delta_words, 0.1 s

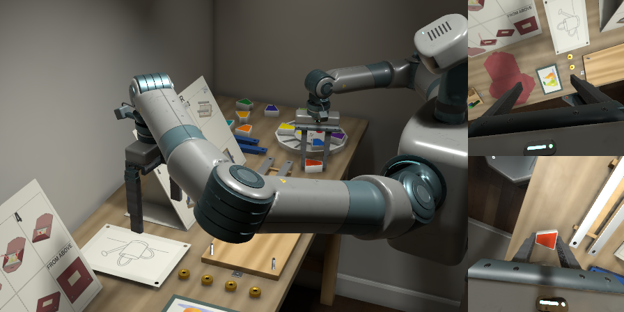R 260 1026 1876, 0 100 0, -100 0 9, 53. L -144 774 1205, 0 100 0, 49 0 87, 128. Base. Camera 1052, 1 47 88, 100 -2 0

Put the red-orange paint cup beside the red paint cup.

R right 2 up 38 away 13 cw 5 close 4 L right 0 tipaway 0 B500500500
